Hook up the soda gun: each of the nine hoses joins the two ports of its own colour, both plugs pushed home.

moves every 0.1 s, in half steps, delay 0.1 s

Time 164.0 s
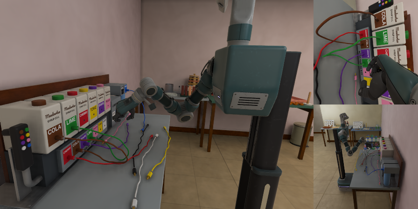C514 R460576454484588544407501464016t517525607i517569608m506543574r490540566l479539560e543573487

R491508514460574518500e506518472
R491508516460574520500e506518472
R491508516461574521500e506516472
R492510518463572521500e506516472
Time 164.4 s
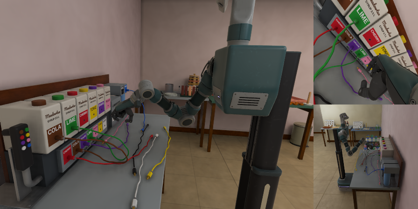C514 R457578456490597521403486521016t517525607i517569608m506543574r490540566l479539560e544577481

R495508519464570523500e508516471
R495506521467568526500e509514473
R498506522471566526500e507514474
R500506523473564525500e505512474
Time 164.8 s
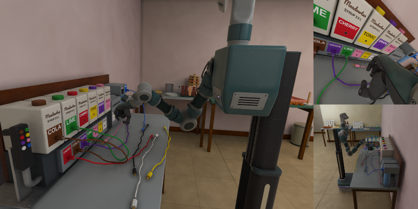C514 R455580461479598502431484571016t517525607i517569608m506543574r490540566l479539560e546580475

R500506523475560525500e506510476
R502506523479554523500e507510478
R506506521483548522500e507510480
R507504519485544521500e505508481
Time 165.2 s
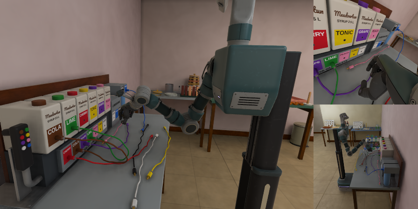C514 R455582467459591497474491596016t517525607i517569608m506543574r490540566l479539560e547583470

R506504517488540518500e504506483
R508504514491532516500e503504486
R506502510492526514500e505504490
R507500508495520510500e502502493
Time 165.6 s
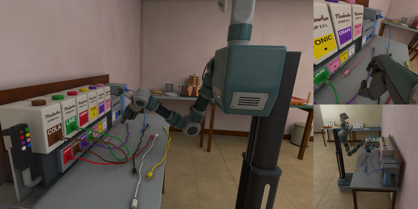C514 R455582471448585502500498600016t517525607i517569608m506543574r490540566l479539560e549584467

R506500504496514506500e500502496
R503500501497506503500
hold
hold
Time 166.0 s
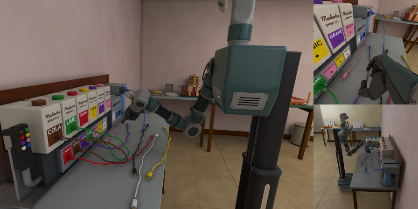C514 R456582472446584503507501600016t517525607i517569608m506543574r490540566l479539560e549584466

R482514498t500501500i500498500
R460532501t500507500i501493500
R437550503t500512500i501488500
R423560506501500502500t500507500i500496499e460484507
